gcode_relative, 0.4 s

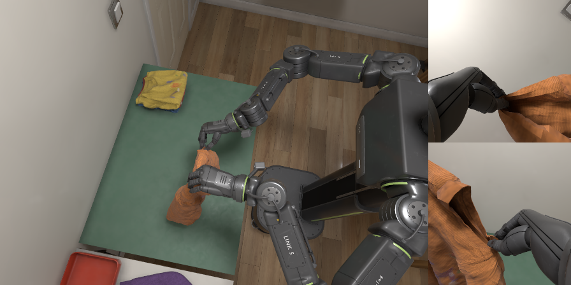R 601 80 347, 22 66 -72, 98 -13 18, 0, tips 20 33 105, 18 45 106, 4 34 103, -11 39 103, -23 40 92. L 601 219 494, 62 7 -78, -78 17 -60, 0, tips 13 -33 105, 17 -43 106, 4 -40 105, -11 -38 102, -23 -40 92. Base. Camera 565 366 1155, 1 -36 -93, -98 -19 7

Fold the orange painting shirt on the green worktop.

T1 G91 G1 X0.4 Y35.8 Z-16.3 A10.5 B3.2 C2.5 S0.5
T2 G91 G1 X-0.2 Y-4.0 Z10.0 A2.9 B-1.6 C0.7 S0.0
